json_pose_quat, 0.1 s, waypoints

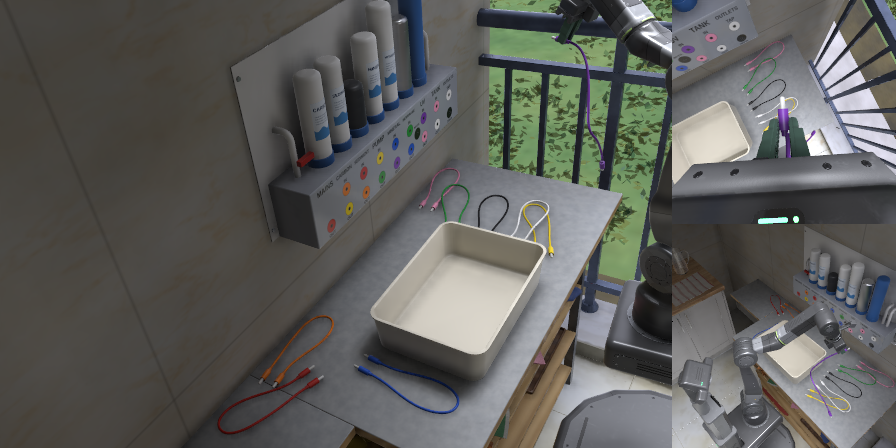R 404 -292 1373, 36 -18 -92, -44 -90 0, 12. Base. Camera 66 1299 1992, 46 -67 -58, -86 -49 -13
{"arm": {"position": [0.404, -0.292, 1.373], "rotation": [0.048, 0.953, -0.223, 0.200], "gripper": 0.012}, "base": [0.000, 0.000, 0.000]}

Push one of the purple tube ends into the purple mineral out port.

{"arm": {"position": [0.404, -0.291, 1.373], "rotation": [0.048, 0.953, -0.224, 0.200], "gripper": 0.000}, "base": [-0.008, -0.092, -0.047]}
